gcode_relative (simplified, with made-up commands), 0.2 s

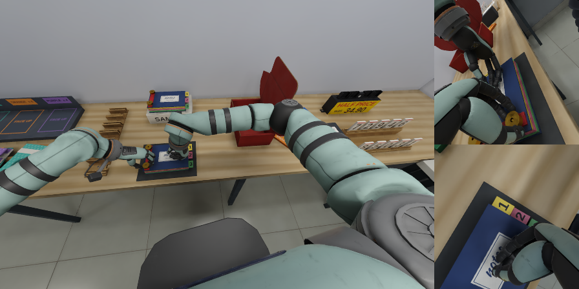R 462 63 52, 33 71 -62, -27 -56 -78, 4, tips 13 31 105, 18 48 105, 3 47 105. L 434 158 51, 0 1 -100, -20 98 1, 20, tips 13 -22 105, 19 -55 105, 3 -54 105. Base. Camera 137 -20 545, 54 -17 -82, -25 -97 4

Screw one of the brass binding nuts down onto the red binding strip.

T1 G91 G1 X0.0 Y0.0 Z0.0 A0.0 B0.0 C0.0 S18.3
T2 G91 G1 X-0.1 Y0.6 Z-0.5 A0.2 B0.1 C22.4 S22.0
T2 M100 (thumb) 0.1 1.9 0.2
T2 M100 (index) 0.2 -0.9 0.0
T2 M100 (middle) -0.1 -1.6 0.0
